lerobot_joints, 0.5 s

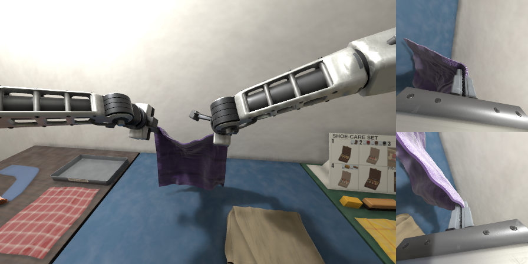R joints 129 19 -127 106 -114 63 15, 557 -102 1150, 75 -14 -64, 63 -12 77, 3. L joints 117 40 -117 101 -117 47 156, 605 151 1149, 75 -14 -64, 63 -13 77, 3. Torso joints 483. Base. Head -2 28. Camera 131 -2 1384, 88 -3 -47, -3 -100 0
{"right_j1.pos": 128.8, "right_j2.pos": 19.3, "right_j3.pos": -127.2, "right_j4.pos": 106.1, "right_j5.pos": -113.6, "right_j6.pos": 63.4, "right_j7.pos": 14.8, "right_grip.pos": 3, "left_j1.pos": 116.9, "left_j2.pos": 39.9, "left_j3.pos": -116.8, "left_j4.pos": 101.1, "left_j5.pos": -117.2, "left_j6.pos": 47.4, "left_j7.pos": 156.1, "left_grip.pos": 3, "t1.pos": 482.8, "forward.pos": 0.0, "left.pos": 0.0, "turn_left.pos": 0.0, "pan.pos": -2.0, "tilt.pos": 28.0}

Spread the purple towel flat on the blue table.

{"right_j1.pos": 128.8, "right_j2.pos": 19.4, "right_j3.pos": -127.3, "right_j4.pos": 106.3, "right_j5.pos": -113.9, "right_j6.pos": 63.4, "right_j7.pos": 15.0, "right_grip.pos": 0, "left_j1.pos": 116.8, "left_j2.pos": 39.8, "left_j3.pos": -116.8, "left_j4.pos": 101.1, "left_j5.pos": -117.4, "left_j6.pos": 47.5, "left_j7.pos": 156.4, "left_grip.pos": 0, "t1.pos": 482.8, "forward.pos": 0.0, "left.pos": 0.0, "turn_left.pos": -3.6, "pan.pos": -2.0, "tilt.pos": 28.0}
